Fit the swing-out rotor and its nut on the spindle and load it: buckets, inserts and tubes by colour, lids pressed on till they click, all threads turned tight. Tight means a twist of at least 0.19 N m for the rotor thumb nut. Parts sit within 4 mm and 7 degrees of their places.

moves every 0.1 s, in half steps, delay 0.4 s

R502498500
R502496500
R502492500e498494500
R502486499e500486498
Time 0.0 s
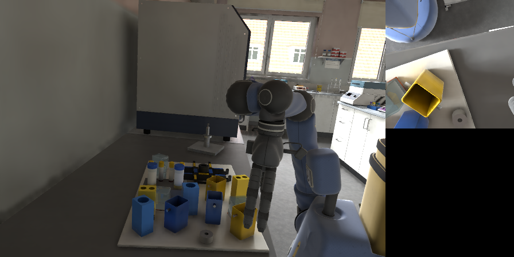C514 R546581402500600499463499407152t500408677i515590678m485590678e601533501

R502478499e500478498
R502472499e500474500
R502466500e500468500
R502460500e498464501
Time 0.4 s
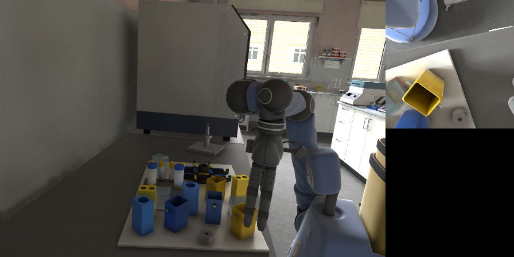C514 R546580402500600499463499407152t500408677i515590678m485590678e601533501

R502454500e493462502
R502448499e490460506
R502450499e493460504
R502452500e497460503
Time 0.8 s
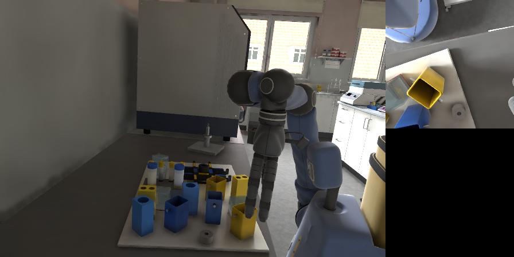C514 R546573402500600499463499407152t500408677i515590678m485590678e601525501

R502458500e500460500
R502460499e500460498
R502460499e499460498
R502456499e498460500
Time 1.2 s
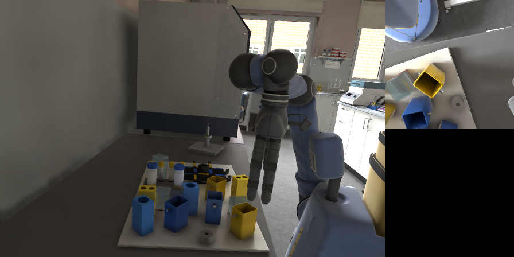C514 R546563402501600499463499407152t500408677i515590678m485590678e600518502

R502454500e498458501
R502458500e500458498
R502458500e500458500
R502458499e498460500
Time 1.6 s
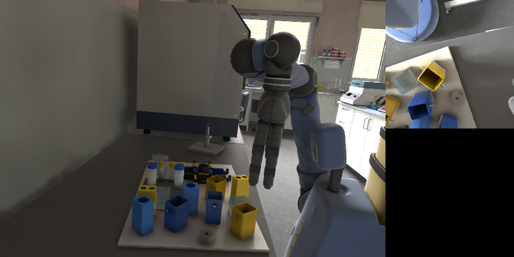C514 R546555402500600499463499407152t500408677i515590678m485590678e600509502

R502456499e496460501
R502456499e498458500
R502458500e500458498
R502456500e498458500
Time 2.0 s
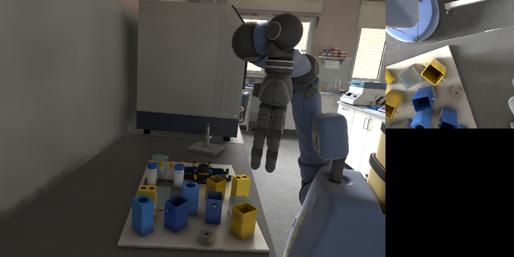C514 R546546402500600499463499407152t500408677i515590678m485590678e600500502

R502456500e498458500
R502458499e500458500
R502454499e498460501
R502454499e498460501
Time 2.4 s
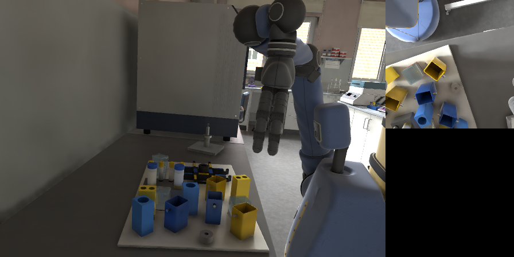C514 R546537402500600499463499407152t500408677i515590678m485590678e600491502

R502458500e498460500
R502460500e500458498
R502456499e498458500
R502456499e498458500
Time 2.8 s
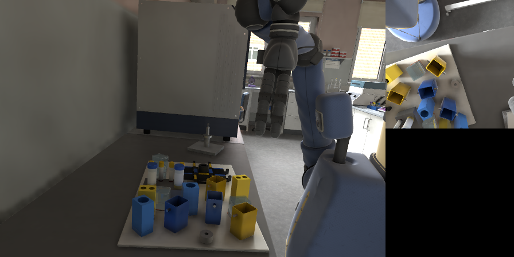C514 R546526402500600499463499407152t500408677i515590678m485590678e600480502

R502456500e498458501
R502454500e498458501
R504456501e500456500
R504456499e500458500
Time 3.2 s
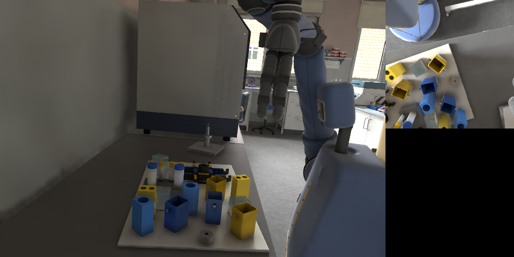C514 R546518401500600499463499407152t500408677i515590678m485590678e600473502

R502458499e500460500
R502458499e498462500
R502460500e498460500
R502458500e498458500
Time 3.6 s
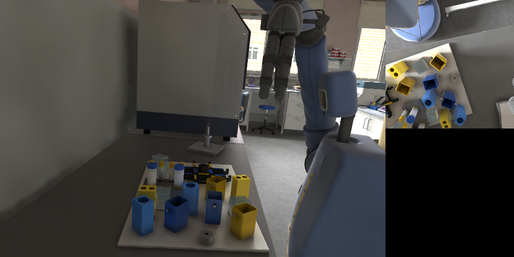C514 R546508402500600499463499407152t500408677i515590678m485590678e600461502

R502454499e498458501
R502456499e498460501
R502458500e498460501
R502458500e498460500
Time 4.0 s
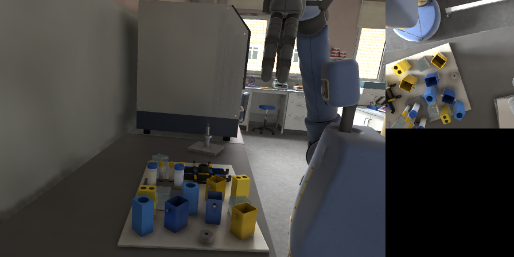C514 R546499402500600499463499407152t500408677i515590678m485590678e600453502

R504458499e500458500
R504462499e503458497
R502466499e506458493
R502472499e506462493
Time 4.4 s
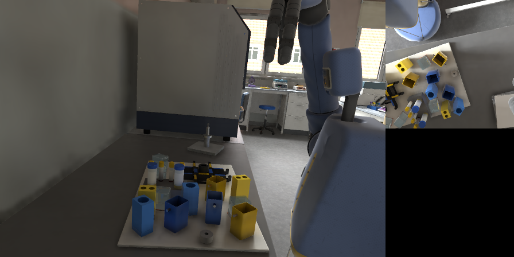C514 R546490402500600499463499407152t500408677i515590678m485590678e600444502

R502478499e501474496
R502484500e498486501
R502490500
hold
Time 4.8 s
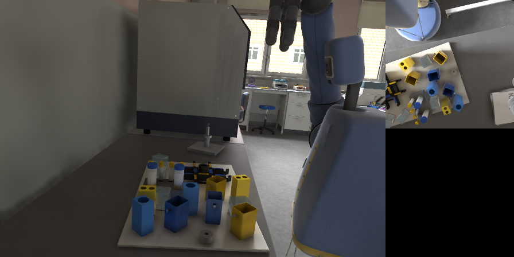C514 R546484402500600499463499407152t500408677i515590678m485590678e601437501

hold
hold
hold
R504498501500502500500
